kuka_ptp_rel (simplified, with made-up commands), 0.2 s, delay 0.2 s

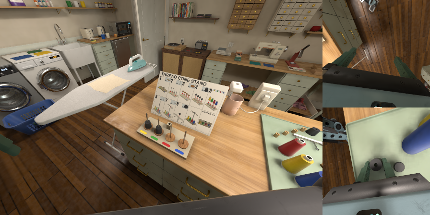R joints 118 138 -117 100 -72 75 -96, 98 -596 41, 27 41 -87, 81 -58 -2, 36. L joints 133 89 -86 132 -69 111 -108, 280 396 311, 0 0 -100, -43 90 0, 110. Torso joints 478. Base. Camera 146 -8 566, 74 -7 -67, -10 -100 0

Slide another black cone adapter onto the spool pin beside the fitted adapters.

R: PTP_REL {A1 -1.66, A2 0.82, A3 5.15, A4 1.82, A5 1.44, A6 3.31, A7 1.95}
R: GRIP(0.0)
L: PTP_REL {A1 0.00, A2 -0.13, A3 0.00, A4 0.03, A5 0.04, A6 -0.02, A7 0.16}
